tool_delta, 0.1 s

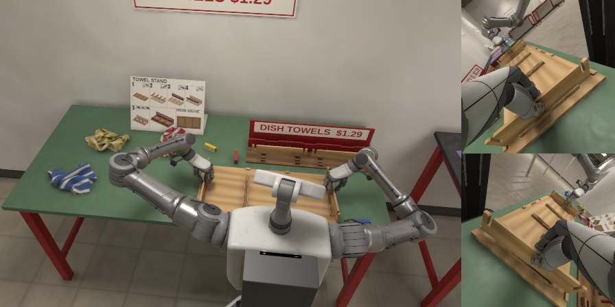R 493 1285 1080, -3 100 -2, -100 -3 -7, 2, tips 17 42 134, 23 60 136, 6 59 135, -12 58 131. L -105 1296 1139, 8 100 -5, -96 9 28, 2, tips 17 -40 133, 21 -59 136, 6 -58 135, -12 -55 131. Base. Camera 1363, 1 70 72, 100 -1 0

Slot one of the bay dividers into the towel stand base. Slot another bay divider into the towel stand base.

R500500500500500500498t498530486i498481492m500492496r500497499 L500500504500500500498t491472487i500520491m499506496r500502499 B500500500
